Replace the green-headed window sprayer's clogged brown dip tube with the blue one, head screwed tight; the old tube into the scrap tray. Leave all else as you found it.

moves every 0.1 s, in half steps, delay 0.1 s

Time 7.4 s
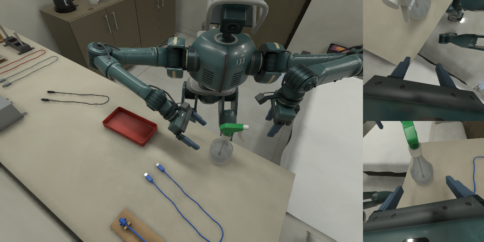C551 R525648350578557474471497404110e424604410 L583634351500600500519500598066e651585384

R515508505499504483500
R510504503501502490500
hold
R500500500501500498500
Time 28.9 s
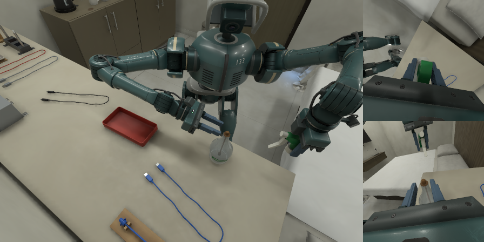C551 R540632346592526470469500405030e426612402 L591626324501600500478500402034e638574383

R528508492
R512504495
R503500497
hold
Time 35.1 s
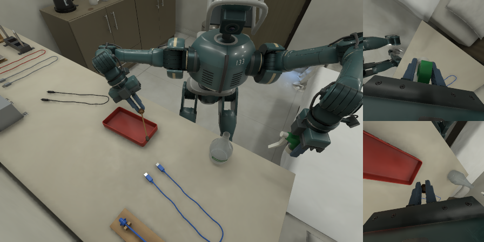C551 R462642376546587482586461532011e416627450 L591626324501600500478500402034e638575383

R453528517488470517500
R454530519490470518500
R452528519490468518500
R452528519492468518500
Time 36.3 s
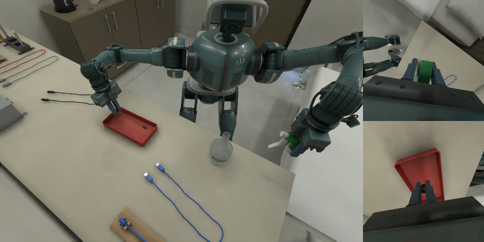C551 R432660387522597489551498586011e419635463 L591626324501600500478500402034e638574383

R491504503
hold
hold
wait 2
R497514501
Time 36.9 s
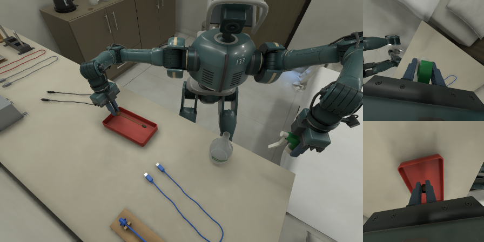C551 R430661388520597489548500588011e420635464 L591626324501600500478500402034e638574383

R495532503
R495546503500502500500
R497552501
R499546502e507510513
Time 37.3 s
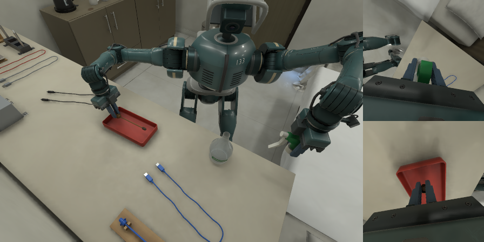C551 R429667388520597489548500588011e420636466 L591626324501600500478500402034e638574383

R499532502
R500518500
R500510500500500500515
hold
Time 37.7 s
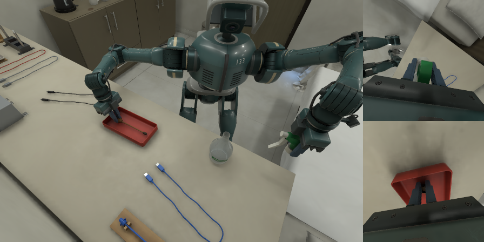C551 R429675389520597489548500588011e421637468 L591626324501600500478500402034e638574383

hold
hold
hold
hold
R500484500
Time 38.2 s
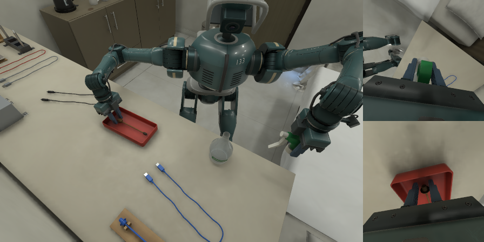C551 R429675389520597489548500588026e421637468 L591626324501600500478500402034e638574383

R501464498
R502438488
R506426473497502501508
R517448440494502505500e479478445
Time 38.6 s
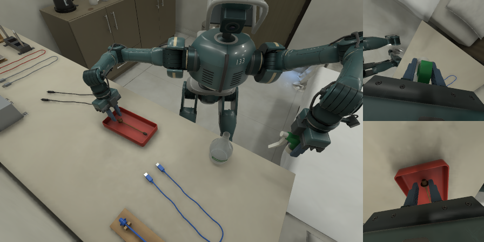C551 R429667388520597489548500588026e420635466 L591626324501600500478500402034e638574383

R523480413490502505500e479470433
R525498399488502505500e482462429
R527502400488502505500e487460427
R528504398487502507500
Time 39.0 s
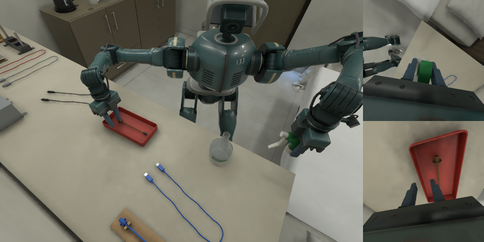C551 R434660371517597482550507587034e416629452 L591626324501600500478500402034e638574383

R526504397487502507500
R526504397487502507500
R526504397487504507500
R526504397487504507500
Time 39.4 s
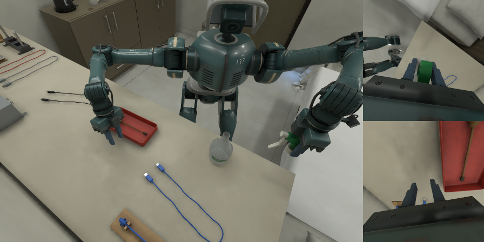C551 R440661348512596474550517585034e415620434 L591626324501600500478500402034e638574383

R526504397487502507500e520470416
R526504397487502507500e525470420
R524502396487502507500e531472420
R524502396487502507500
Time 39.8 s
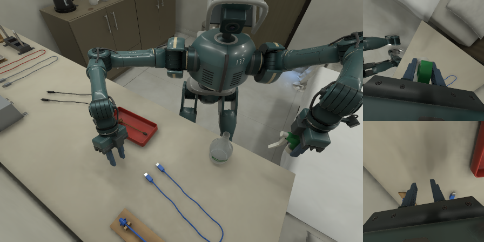C551 R446661326507594466551526582034e420613416 L591626324501600500478500402034e638574383

R526504397487502507500
R527504395487502507500
R524502396487502507500
R521502412487502507500
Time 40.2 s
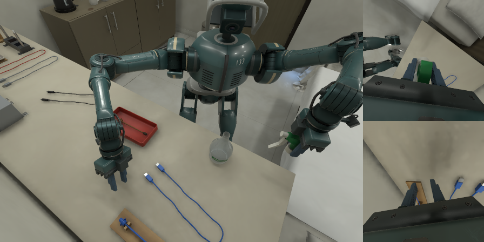C551 R452662303503591458551534579034e429610398 L591626324501600500478500402034e638575383

R516500428490500505500
R509500450492500504500
R507502471
R502500488
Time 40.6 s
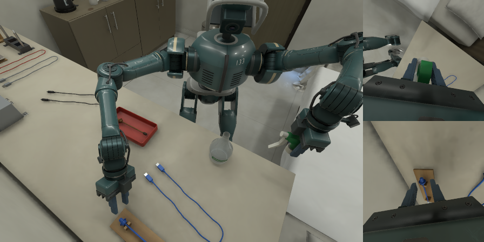C551 R457662288500588453550541576034e438611386 L591626324501600500478500402034e638575383

hold
R498500499
hold
hold
hold
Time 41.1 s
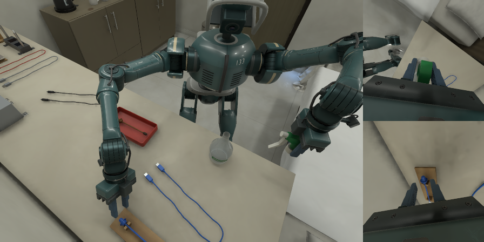C551 R457662286499588452550542576034e440611385 L591626324501600500478500402034e638575383

R496518492500502500490
R492534485
R492544479
R495540477
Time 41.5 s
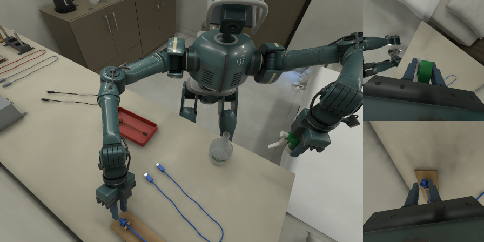C551 R456667284499588452551542575024e441613384 L591626324501600500478500402034e638575383

R497530484
R500514492
R499504496
hold
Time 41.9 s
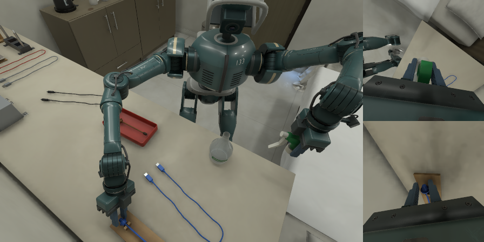C551 R455673281499588452551542575024e443617381 L591626324501600500478500402034e638575383

hold
R500500500500500500483
hold
hold
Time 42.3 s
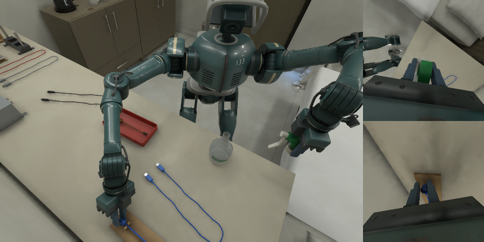C551 R455673281499588452551542575015e444617381 L591626324501600500478500402034e638575383

hold
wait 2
R500482500500500500495
R503462503498500499500
R521440513499502491500
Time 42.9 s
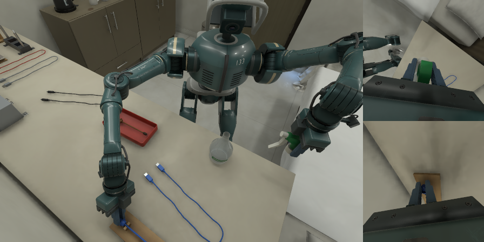C551 R455671281499588452551542575011e444616381 L591626324501600500478500402034e638575383

R540428525499502483500e482462524
R561428540498504472500
R574438550498504466500
R580444552499502462500
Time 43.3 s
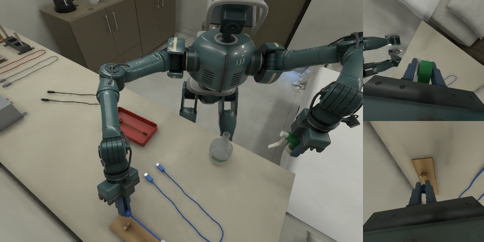C551 R464657286509586450557536574011e439609386 L591626324500600500478500402034e638575383

R582442553501502463500
R581442555503502463500
R583440555504502461500
R582440553504502461500
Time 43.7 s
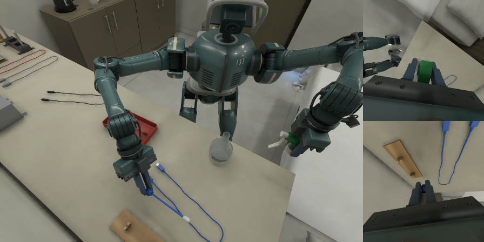C551 R481644298530581450566520572011e433608393 L591626324500600500478500402034e638575383

R582440553506502462500
R581438555506502462500
R579438554505500464500e491490516
R578440554507498464500
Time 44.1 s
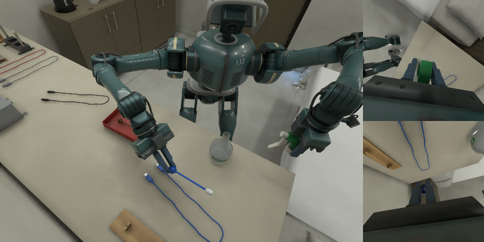C551 R499630310551571452570498571011e430607398 L591626324501600500478500402034e638575383

R579438554509498463500
R579440554511498464500
R579438554509498465500
R579438554509496465500
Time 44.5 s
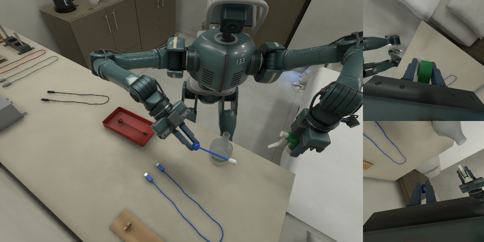C551 R516617322569558457566475571011e429605399 L591626324501600500478500402034e638574383

R577436555511496466500
R579436556513494464500
R577438555513494466500e511484491
R567446548511494470500e513482492
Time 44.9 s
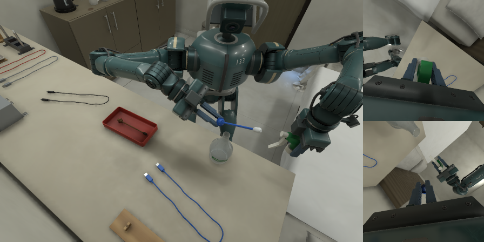C551 R533603334583541463554453570011e431604398 L591626324501600500478500402034e638574383

R555452540510494476500
R537466528507496483500
R524480518508498488500
R510492507523504488500
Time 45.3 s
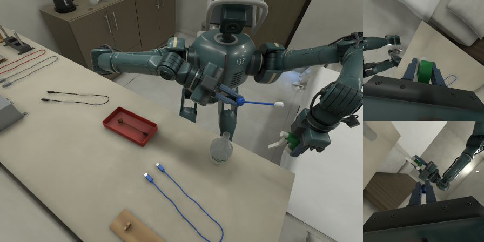C551 R545593343591528469542439567011e433600396 L591626324500600500478500402034e638574383

R502498501543512484500
R500500500568520477500
R498502499587526471500
R498500499596528467500
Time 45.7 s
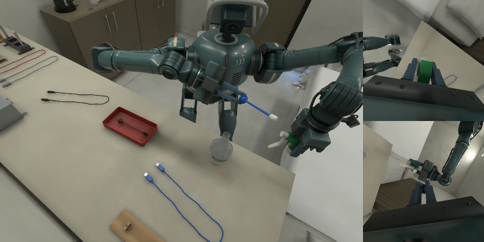C551 R547592344592526470537416541011e434598397 L591626324501600500478500402034e638574383

R498500499598528468500
R499500497598528468500
R499500497598528468500
R498500499598528468500
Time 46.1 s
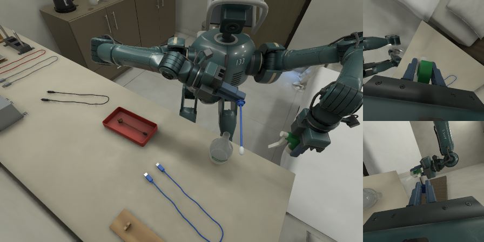C551 R546592344592526470515407467011e434592400 L591626324501600500478500402034e638574383

R500500500596528467500
R500500500596528467500
R498500499596528467500
R498500499577524474500
